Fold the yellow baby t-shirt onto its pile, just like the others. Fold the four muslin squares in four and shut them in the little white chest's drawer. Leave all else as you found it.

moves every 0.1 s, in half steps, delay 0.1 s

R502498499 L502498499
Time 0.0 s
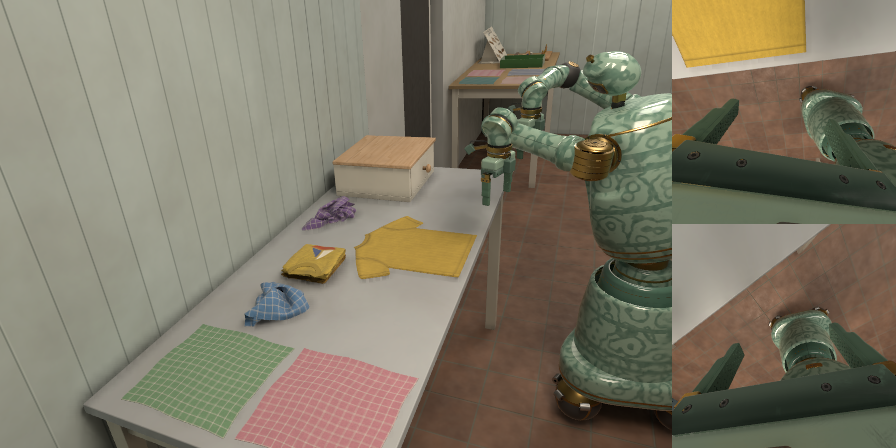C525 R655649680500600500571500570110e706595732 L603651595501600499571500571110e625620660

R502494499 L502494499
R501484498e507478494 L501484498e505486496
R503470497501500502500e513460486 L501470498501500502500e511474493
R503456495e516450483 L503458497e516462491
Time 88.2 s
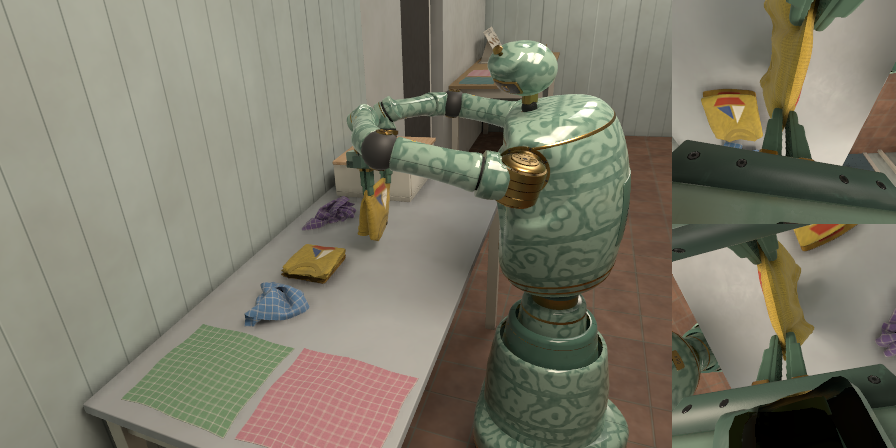C525 R525643622490595471419509558007e589598679 L509642600500599485581491442006e518588537

hold
hold
L500498500498502501500
R502500499
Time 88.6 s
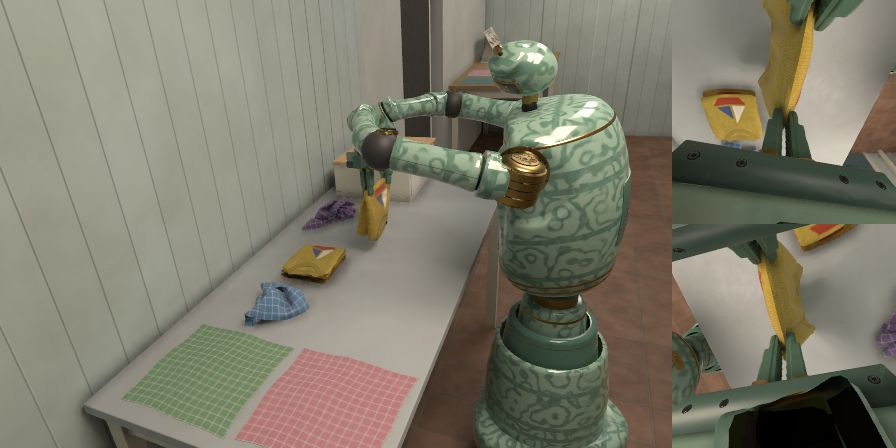C525 R525643622490595471419509558007e589598679 L509642600500599485581491442006e518588537

L502498499500500500500
hold
hold
hold
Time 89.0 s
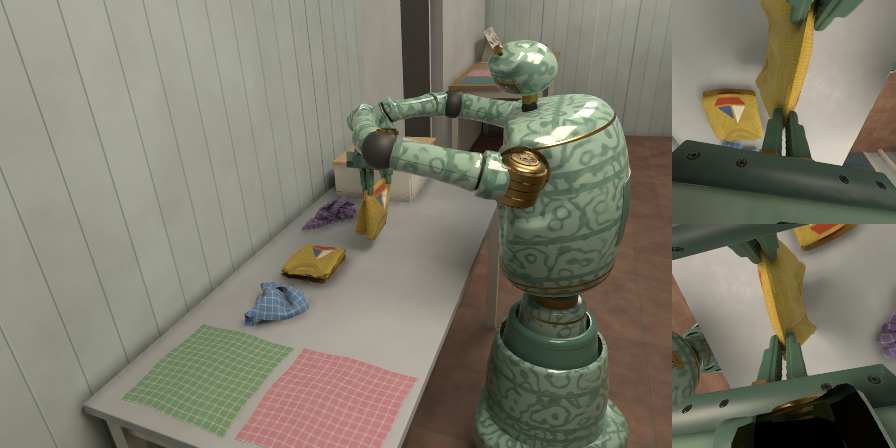C525 R525643622490595471419509558007e589599679 L509642600500599485581491442006e518588537

hold
hold
hold
hold
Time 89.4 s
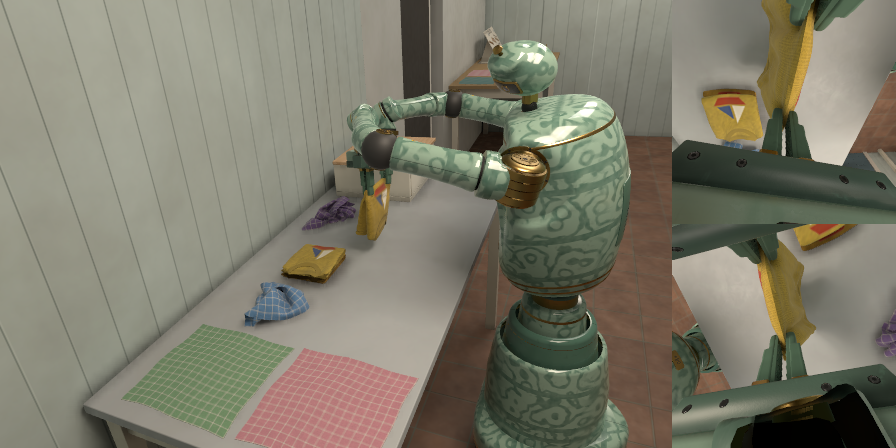C525 R525643622490595471419509558007e589599679 L509642600500599485581491442006e518588537

hold
hold
hold
hold
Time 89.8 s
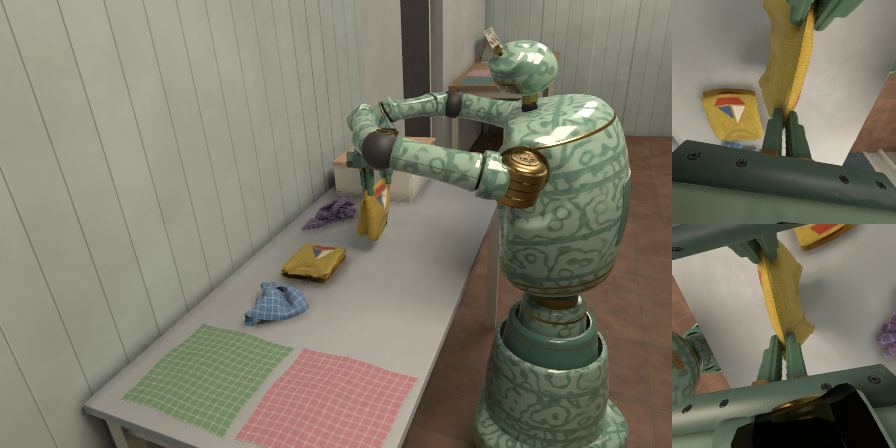C525 R525643622490595471419509558007e589599679 L509642600500599485581491442006e518588537

hold
hold
hold
hold
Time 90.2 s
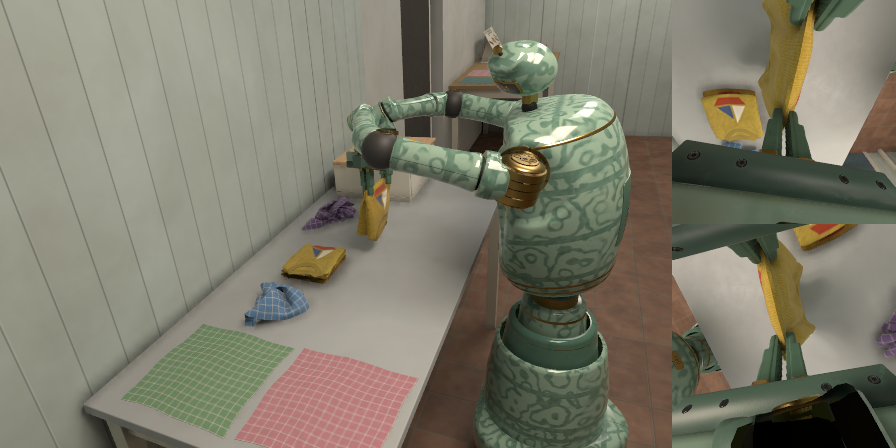C525 R525643622490595471419509558007e589599679 L509642600500599485581491442006e518588537

hold
hold
R498496484499506498500 L494498485498506499500
R495494466498510499500 L486496471498510499500
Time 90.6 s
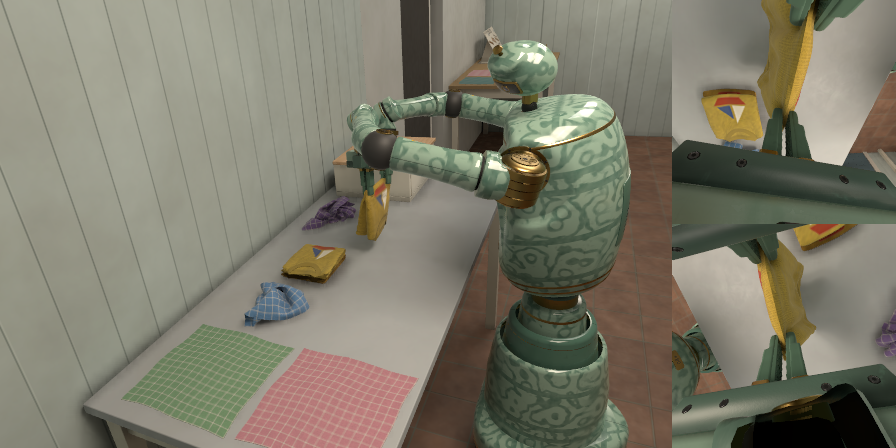C525 R525643622490595471419509559007e589598678 L509642600500599485581491442006e518588536

R492492455498512499500 L481494462498512499500
R493492452496514499500 L481492460495514497500
R493490450495516497500 L478490458495516497500
R492490446495518497500 L475492455495516497500
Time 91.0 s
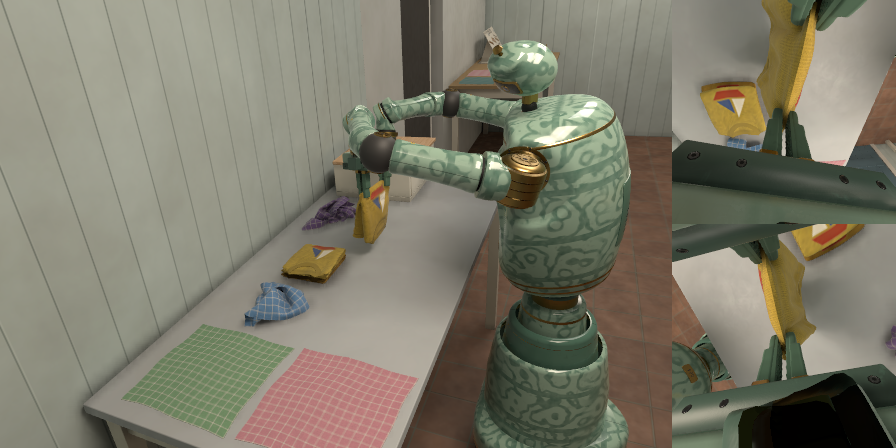C525 R523642613489595470426512566007e585596674 L505641593500598482575488435006e516588530

R488490441495518497500 L474492451495518497500
R488490439493520498500 L474492449495520497500
R487490437493522498500 L472490450493522498500
R487490435493522498500 L472492450493522496500
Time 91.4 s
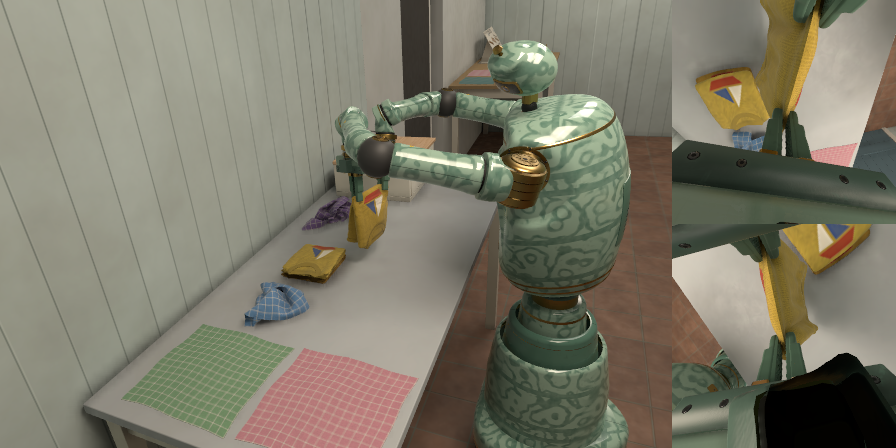C525 R520640600486594468436516575007e579594667 L499640582500598479565484425006e515588522

R487492435493524496500 L473492453493524496500
R485492438493526496500 L472494458493526496500
R485494444493528498500 L474494466493526496500
R482494449491528498500 L479496475493526496500
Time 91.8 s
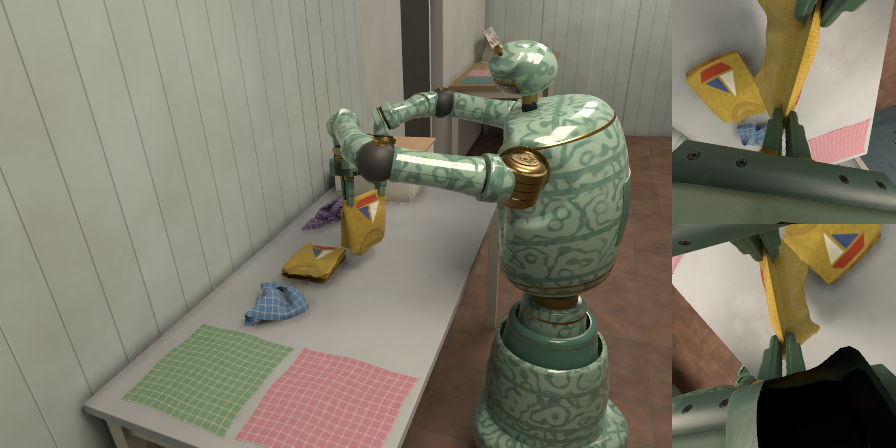C525 R517638587483593466451521584007e575591658 L493638573499597474550478416006e514589518

R483496453491528498500 L483498482491528498500
R482498457492528500500 L483498484492528500500
R481498460492528502500 L482498486492528502500e499502498
R481498462492528502500 L483498490492528502500e501498498
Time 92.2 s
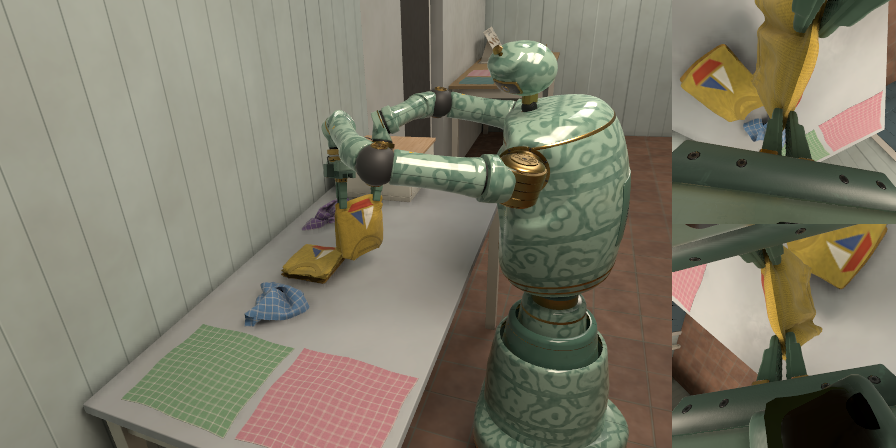C525 R512638578477591465469527591007e572590651 L489638569495595470532473409006e514590517

R484498463492526500500 L483498492494528502500e501494498
R485500467492526500500 L483498492494526502500e500496500
R485500469492526502500 L484500494494526500500e500500500
R486498471494526502500 L484500496494526500500e498510501
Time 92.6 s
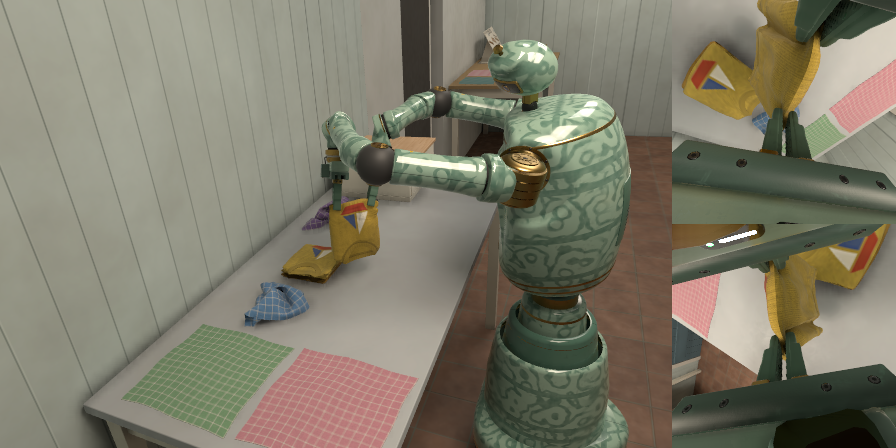C525 R508638569469589466489532594007e570588645 L485638567487593467512468406006e514589517

R489498476494524502500 L484500496494524502500e498512499
R492500477494522500500 L487500497494522502500e499506498
R491502482494522500500 L487502499494522502500e499500504
R491502484494522502500 L488502501494522502500e499502504
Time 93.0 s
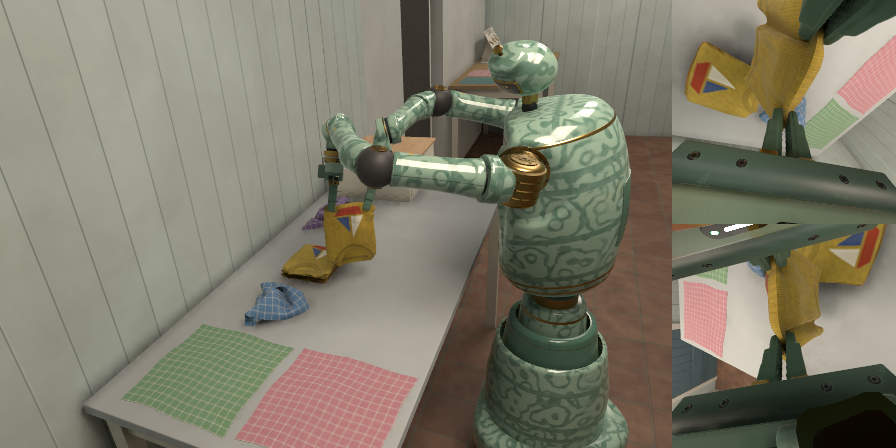C525 R506638565464587468503536593007e569586640 L482638567481592465498465407006e514591517

R492502488494520502500 L488502501494520500500
R495502489494518502500 L490500503494518500500
R496502493496516501500 L490502503496516501500
R498500494496514501500 L492502502498516501500
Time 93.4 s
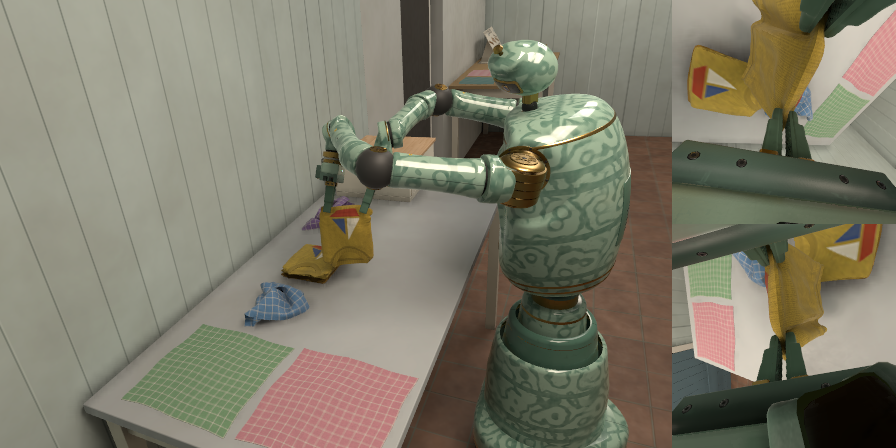C525 R504639562458586470517539590007e569585637 L479639567476590465484460410006e513593518

R501500496498510501500 L496500501498510501500
hold
hold
hold
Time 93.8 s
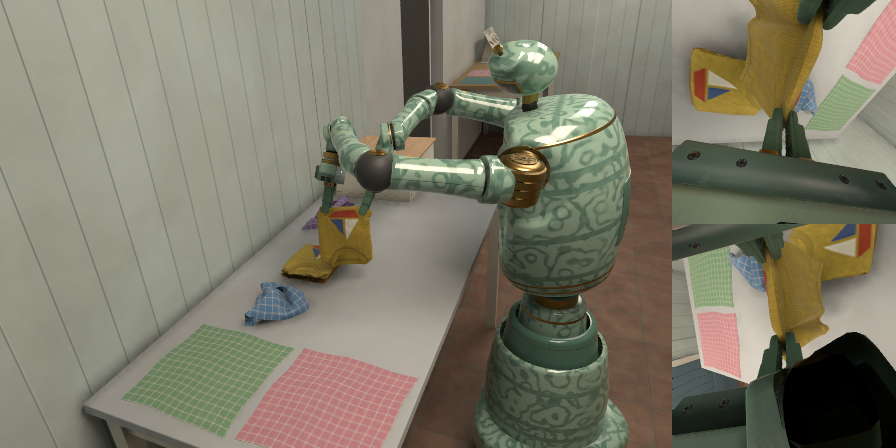C525 R504639562456585472521540589007e569584636 L478639568474590465480459411006e513593518

hold
hold
hold
hold
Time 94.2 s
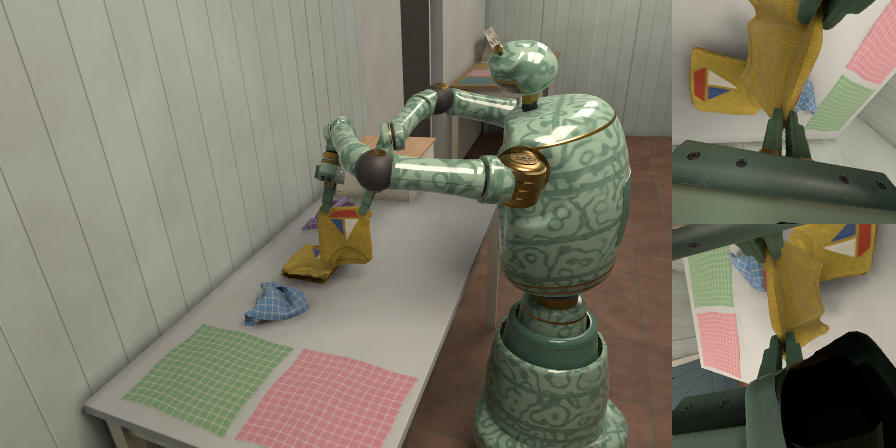C525 R504639562456585472521540589007e569584636 L478639568474590465480459411006e513593518

hold
hold
hold
B502504497
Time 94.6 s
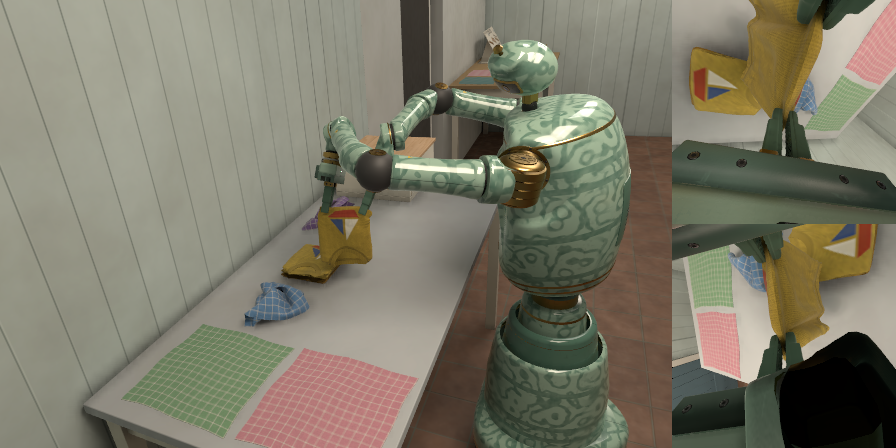C525 R504639562456585472521540589007e569584636 L478639568474590465480460411006e513593518

B505513493
L498500499 B510524487
B514534481
R497500497 B517542476
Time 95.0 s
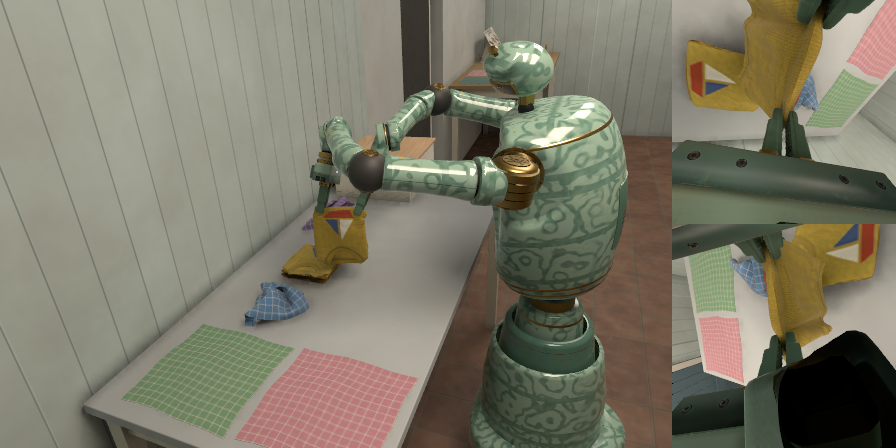C525 R495639560455585474524540588006e565584632 L470639567473590466476459412006e505593516

B519547474
B521550472
B521550472
B520546474
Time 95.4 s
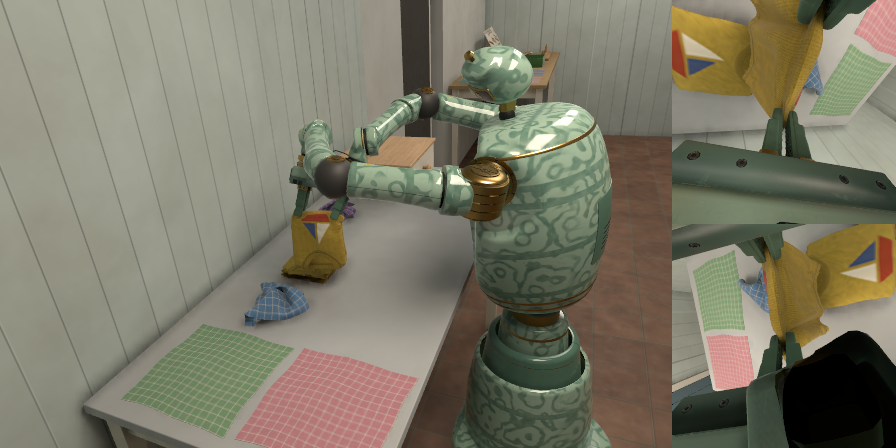C525 R478640557453585477532540586006e554584623 L454640565470590468469460414006e485593512

B517541478
B514533482
B510524487
B505512493
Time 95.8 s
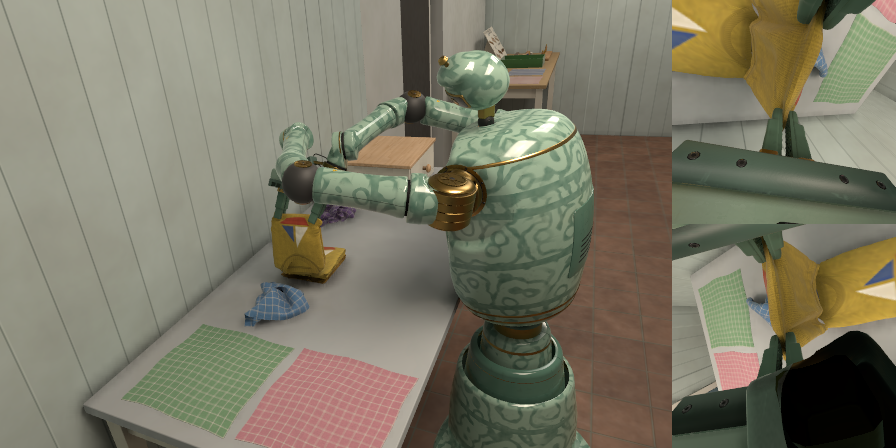C525 R468640555452585480535540585006e546584618 L444640565469590470465460415006e471593510

R505498503498500501500
R506496500
hold
hold
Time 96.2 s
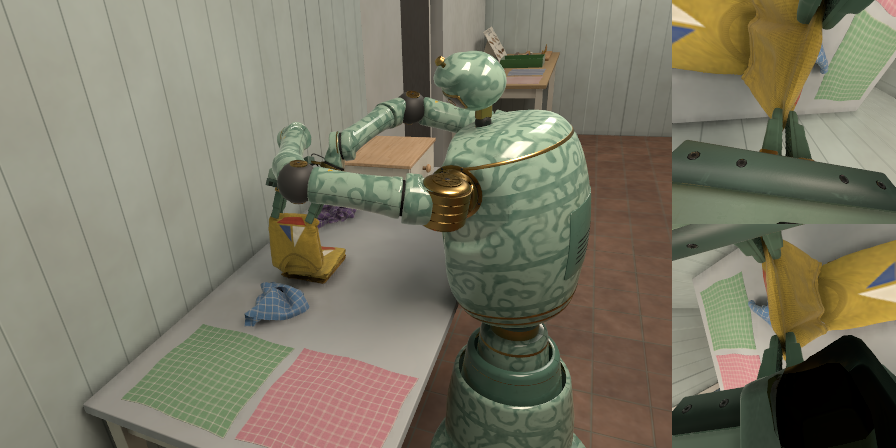C525 R468639556452585479536541584006e546584618 L444639566469590470465459416006e470593510

hold
hold
hold
hold
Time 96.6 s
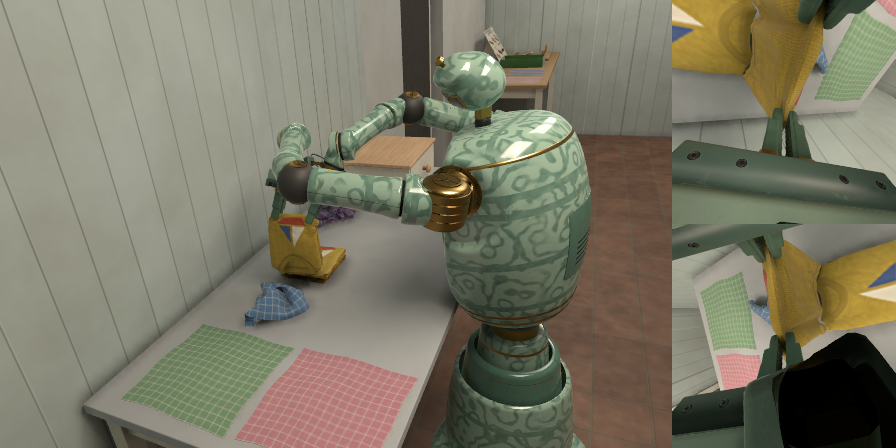C525 R468639555452585479536541584006e546584618 L444639565469590470465459416006e470593510

hold
hold
hold
hold
